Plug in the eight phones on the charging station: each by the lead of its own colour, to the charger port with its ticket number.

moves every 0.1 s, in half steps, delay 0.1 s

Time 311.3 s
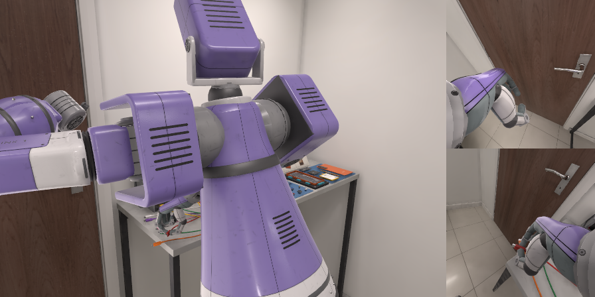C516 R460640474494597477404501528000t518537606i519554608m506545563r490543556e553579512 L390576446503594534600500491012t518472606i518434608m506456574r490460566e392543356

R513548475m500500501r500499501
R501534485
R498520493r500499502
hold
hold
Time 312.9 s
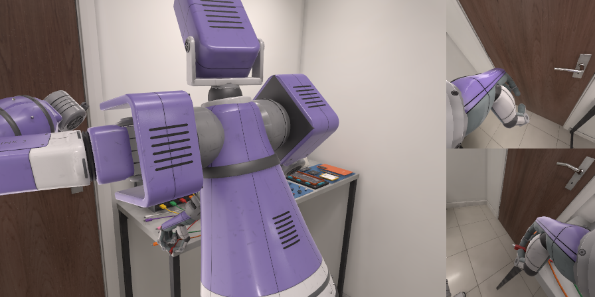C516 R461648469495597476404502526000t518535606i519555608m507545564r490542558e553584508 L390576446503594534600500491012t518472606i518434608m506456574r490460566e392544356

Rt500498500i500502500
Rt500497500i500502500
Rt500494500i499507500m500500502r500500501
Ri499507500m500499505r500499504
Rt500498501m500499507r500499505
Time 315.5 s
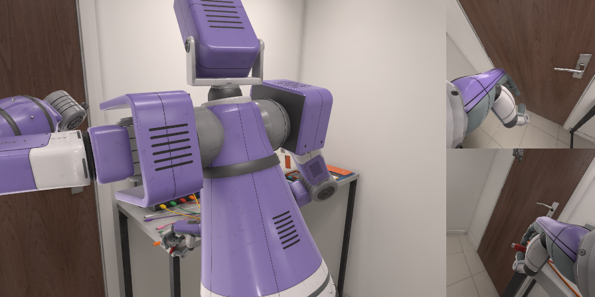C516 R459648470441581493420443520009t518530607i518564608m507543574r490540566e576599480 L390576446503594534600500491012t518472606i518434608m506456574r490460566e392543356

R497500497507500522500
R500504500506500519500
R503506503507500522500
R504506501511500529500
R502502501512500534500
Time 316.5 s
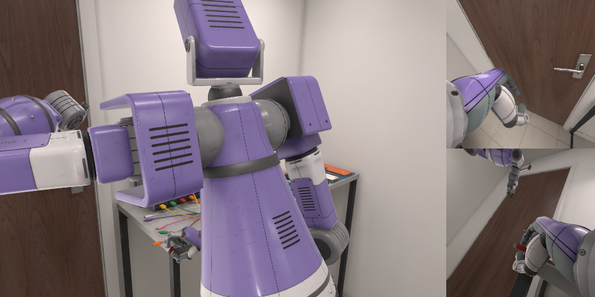C516 R458647470411546503454412509009t518530607i518564608m507543574r490540566e563613431 L390576446503594534600500491012t518472606i518434608m506456574r490460566e392543356

hold
hold
R498500499498498512500e494506513
R498500499496498524500e481510519
R500500500496500530500e471512522
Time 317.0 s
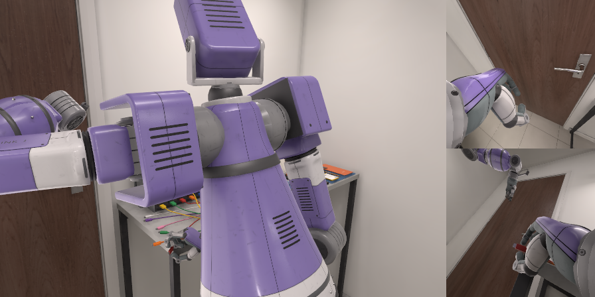C516 R458647470408539502461408509009t518530607i518564608m507543574r490540566e561615433 L390577446503594534600500491012t518472606i518434608m506456574r490460566e392544356

R500500500498500531500e467512522
R500502500500500525500
R500502500500500519500e477508517
hold
R500504500499500502500
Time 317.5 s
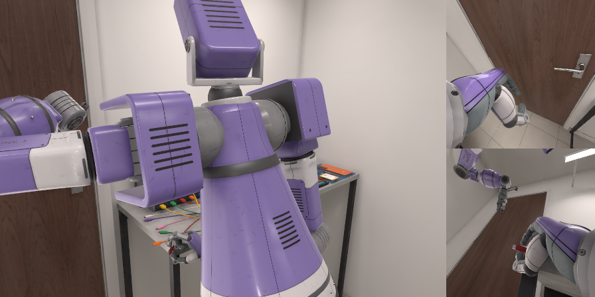C516 R458646470401517502483402510009t518530607i518564608m507543574r490541566e555617437 L390576446503594534600500491012t518472606i518434608m506456574r490460566e392544356

Rr500499501
hold
Rt500503500i500497500
Rt500505500i501495500r500499500
Ri501495500
Ri501495500
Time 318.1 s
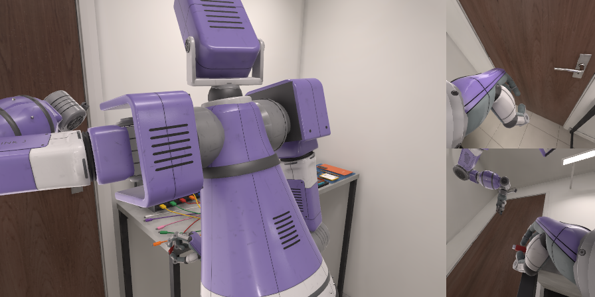C516 R458646470402517503483402510003t518534607i518560608m507543574r490541566e555617437 L390576446503594534600500491012t518472606i518434608m506456574r490460566e392544356

Rt500499500
Rt500501498i500497498m500500499r500499499
Rt501505496i501494496m500500497r500500497
Rt501509494i501492494
Rt501508496m500500497r500500497
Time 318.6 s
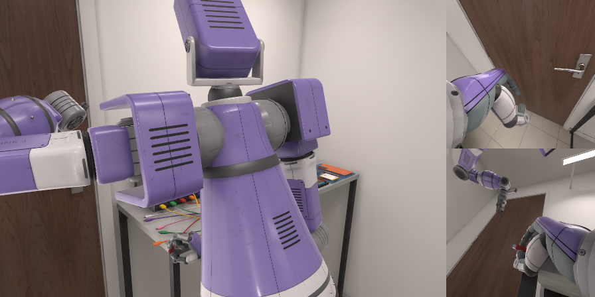C516 R458646470402517503483402510001t518534606i519557607m507543572r490542565e555617437 L390576446503594534600500491012t518472606i518434608m506456574r490460566e392544356

Rt501509497i502491496m500500497r500500497
Rm500500497
Rm500500497r500500497
Rm500500497r500500497
hold
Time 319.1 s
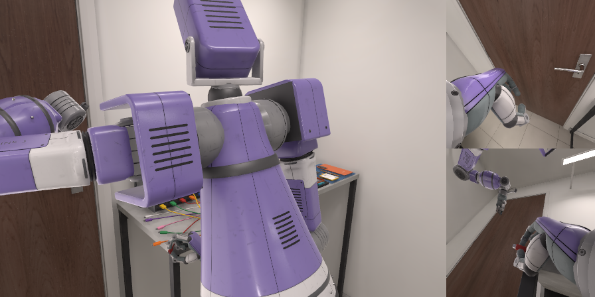C516 R458646470401517503483402510000t518535606i520557608m507544567r490543562e555617438 L390576446503594534600500491012t518472606i518434608m506456574r490460566e392544356

R500502500499500497500t501509496i501491495m500500497r500500497
R501498498498500489500e526494505
R503494499495500479500
R503490499493498470500m500501498r500501497e559482506
R501488496493498466500t500505497i500493496e560480510
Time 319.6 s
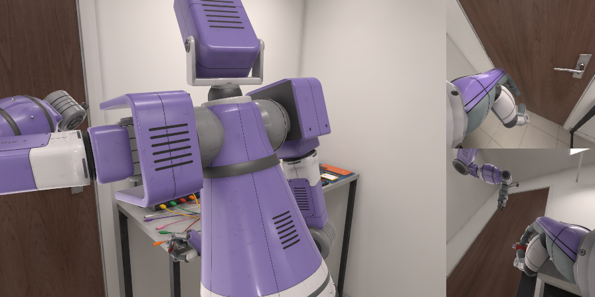C516 R458645470405531501469406513000t518535606i520557608m507544564r490543559e563614438 L390576446503594534600500491012t518472606i518434608m506456574r490460566e392543356

R501488498493500466500t500503499i499496498r500500498
R500490500491500465500r500499498
R499490502492498463500
R501490503492500463500
R499490502493500464500
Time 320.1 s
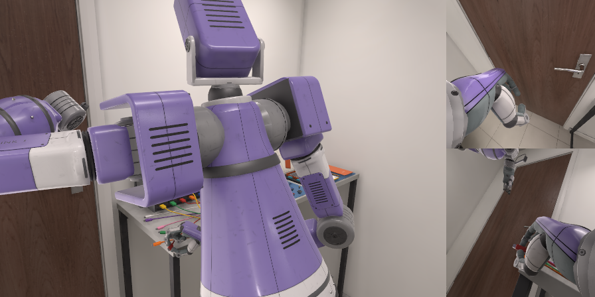C516 R459643470423564496437425520002t518534606i518557608m507545563r490543556e577608448 L390576446503594534600500491012t518472606i518434608m506456574r490460566e392543356

R499490502493500464500
R499490504491500465500t501505498i501494497
R500492506489502464500t501506497
R500492506490504463500t501508497i502492496
R500494506490506463500t501508496i502492495
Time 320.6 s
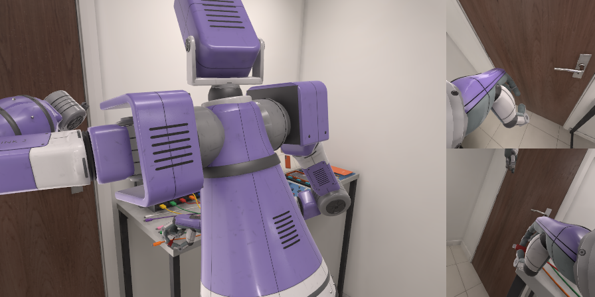C516 R459642470445583491418449526001t518535606i519556608m507545563r490543556e578599479 L390576446503594534600500491012t518472606i518434608m506456574r490460566e392543356

R500494506489506464500t501509496i502491495
R500492506489506464500
R499490508489508464500t501510496i501490495
R499490510486510466500
R497490516487516470500t501508496i501491495
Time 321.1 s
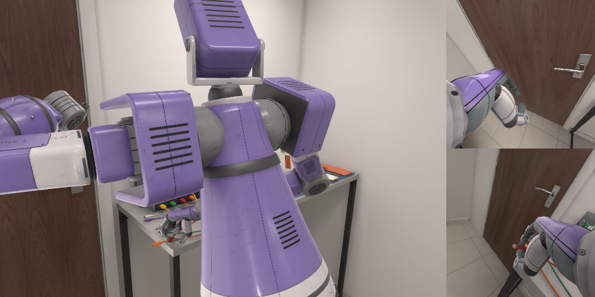C516 R460640473476596483409484538000t518535606i520556608m507545563r490543556e567594494 L390576446503594534600500491012t518472606i518434608m506456574r490460566e392543356

R497490522491524478500t501507497i501492496
R495488526494530487500t501506498i500493496m500501500
R494488530496534494500t501504499i499495497
R493490532497534497500
R494490530499534497500
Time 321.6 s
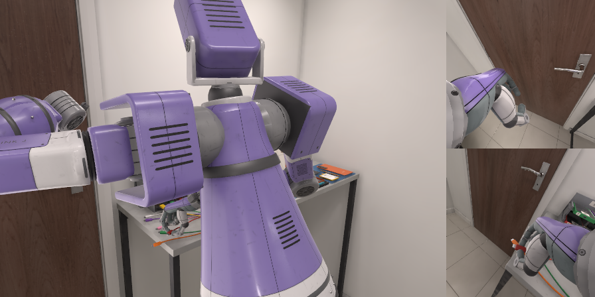C516 R459637480480597483423495564002t518534607i519556608m507545563r490543556e561597494 L390576446503594534600500491012t518472606i518434608m506456574r490460566e392543356

R493490532498536499500
R493490532498536499500
R494490530499534497500
R494490530499534497500e471516492
R493492532499534497500e471514492
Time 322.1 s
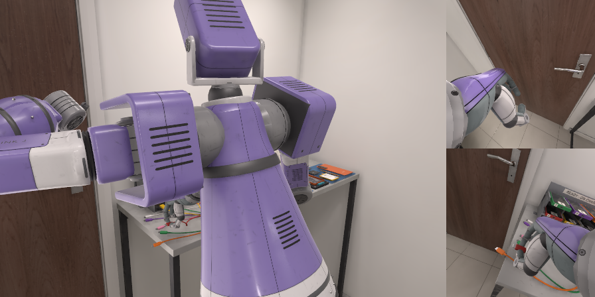C516 R457634489477597488448498585002t518534607i519556608m507545563r490543556e555602490 L390577446503594534600500491012t518472606i518434608m506456574r490460566e392543356

R493492532498534499500e470514490
R493492532500534500500
R493494532501534498500
R493494533499536497500
R495494534498534499500
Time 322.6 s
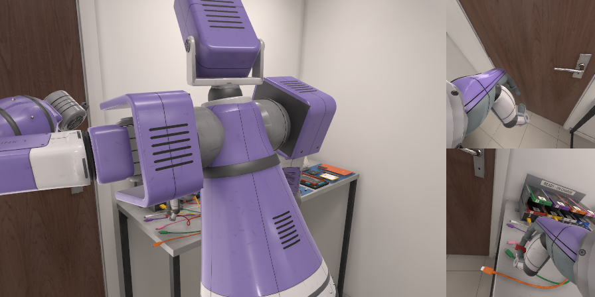C516 R456632497475597494475499597002t518534607i519556608m507545563r490543556e547606487 L390576446503594534600500491012t518472606i518434608m506456574r490460566e392543356

R495496534500534500500
R495496534500534500500
R495498534500534500500e465504496
R494498536500534500500
R496498537502532501500
